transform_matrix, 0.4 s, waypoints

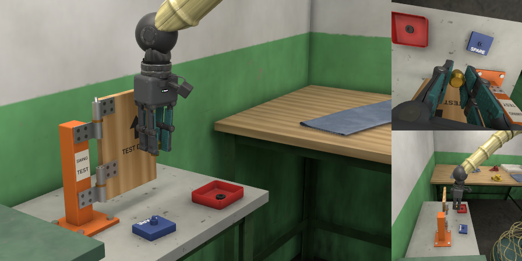R 756 20 166, 3 3 -100, 9 100 4, 24. Camera -120 894 555, 63 -72 -28, -76 -65 -1
matrix: -0.995 0.091 0.028 0.756 0.092 0.995 0.033 0.020 -0.025 0.035 -0.999 0.166; gripper: 0.024

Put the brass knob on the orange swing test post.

matrix: -0.918 -0.395 0.038 0.765 -0.391 0.917 0.080 0.063 -0.066 0.059 -0.996 0.313; gripper: 0.000
